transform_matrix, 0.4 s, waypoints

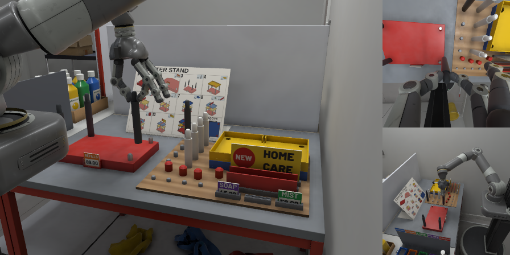R 541 -34 246, 1 -8 -100, -1 -100 8, 11, tips 0 -18 176, 30 95 176, 0 16 177, -30 97 176. Base. Camera -369 -525 491, 90 30 -33, 31 -95 -1
matrix: 1.000 -0.013 0.011 0.541 -0.012 -0.997 -0.078 -0.034 0.012 0.078 -0.997 0.246; gripper: 0.011; thumb: 0.000 -0.018 0.176; index: 0.030 0.095 0.176; middle: 0.000 0.016 0.177; ring: -0.030 0.097 0.176
base: 0.000 0.000 0.000

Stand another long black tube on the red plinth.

matrix: 1.000 -0.013 -0.001 0.515 -0.013 -0.997 -0.072 -0.017 0.000 0.072 -0.997 0.230; gripper: 0.000; thumb: 0.000 -0.005 0.170; middle: 0.000 -0.004 0.169; ring: -0.030 0.096 0.176
